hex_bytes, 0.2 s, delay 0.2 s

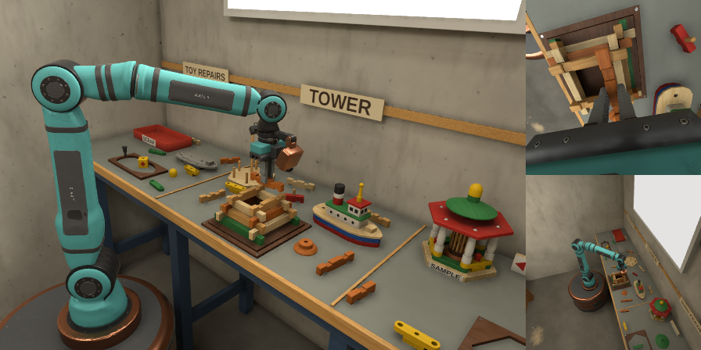R 29 480 1091, 0 100 -1, 69 1 72, 15. Base. Camera 636, 1 40 92, 100 -4 0

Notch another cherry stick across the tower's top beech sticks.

8047FC8777F380280EFFE800800800
